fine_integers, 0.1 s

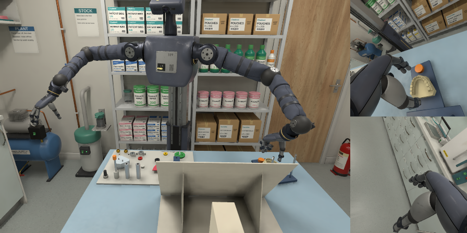R 475 -541 185, 0 0 -100, 91 -42 0, 96, tips 15 -12 123, 21 106 124, 4 106 125, -13 107 122, -28 104 102. L 267 590 96, 1 -1 -100, 71 70 0, 69, tips 15 -5 125, 23 -89 125, 6 -89 126, -10 -40 66, -21 -39 59. Base. Camera 1217 436 615, -88 -30 -37, -33 94 1
47490,-54086,18531,26483,16852,8,9600,1496,-1198,12308,2111,10566,12423,396,10620,12530,-1254,10670,12162,-2815,10437,10222,26693,59013,9649,12099,28852,-121,6926,1506,-468,12454,2331,-8860,12549,593,-8928,12570,-974,-4007,6584,-2143,-3949,5940,0,0,0

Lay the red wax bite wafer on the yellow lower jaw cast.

47490,-54109,18519,26485,16852,12,9600,1493,-1193,12310,2112,10562,12425,393,10616,12531,-1256,10666,12164,-2816,10434,10224,26702,59016,10438,12104,28856,-120,6938,1501,-496,12455,2339,-8880,12591,588,-8928,12569,-976,-4009,6590,-2135,-3981,5915,1,2,4
